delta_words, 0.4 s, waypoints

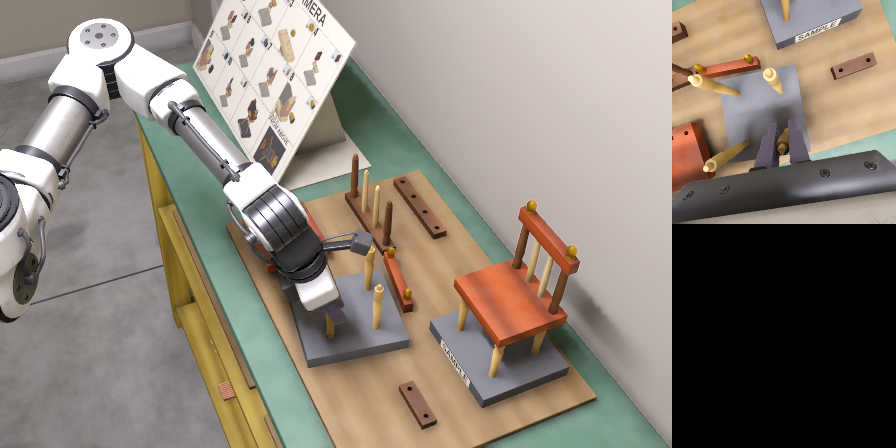R 17 928 772, 35 93 11, 29 0 -96, 13. Base. Camera 1020, 1 70 72, 100 -2 0

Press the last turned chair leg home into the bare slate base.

R right 1 down 19 tipleft 1 close 13 B500500500
